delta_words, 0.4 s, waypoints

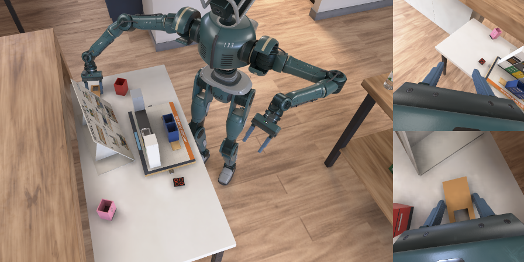R -565 1395 1321, 6 87 -49, -99 0 -12, 66. L 254 1106 765, -52 65 -56, -74 -1 67, 68. Base. Camera 1411, 2 80 60, 100 -2 0

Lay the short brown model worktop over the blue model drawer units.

R near 1 tipaway 0 close 20 L right 0 B500500500
